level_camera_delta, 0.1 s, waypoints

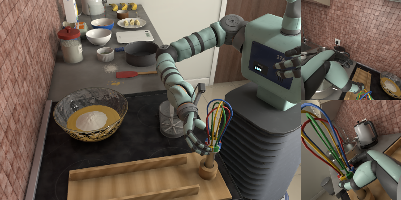R 168 524 510, 73 27 -62, -65 1 -76, 38, tips 13 12 105, 18 61 105, 3 64 105. L 253 230 441, -66 54 52, 60 -4 80, 53, tips 13 -7 104, 18 -72 105, 3 -72 105. Base. Camera 657, 0 59 81, 100 0 0

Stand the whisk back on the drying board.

R500496500500500500484t502525493i499487496m500492497 L500499500500500500501t500500500i500500500m500499500 B500500500
